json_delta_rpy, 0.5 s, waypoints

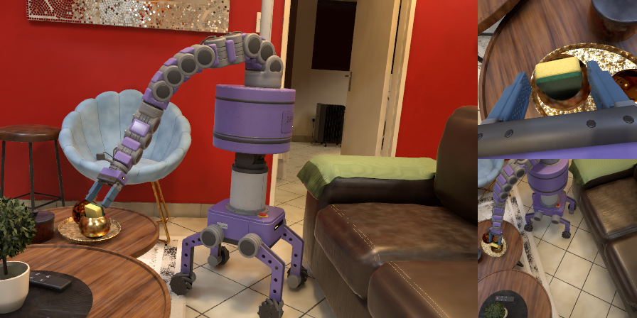R -326 -587 531, -10 -67 -73, -99 16 0, 76. Camera 700 -1690 1009, -40 89 -20, 91 42 6

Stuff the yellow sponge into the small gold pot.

{"arm": {"position": {"x": -1.0, "y": -2.6, "z": 22.0}, "rotation": {"roll": 0.4, "pitch": -0.5, "yaw": 0.2}}}
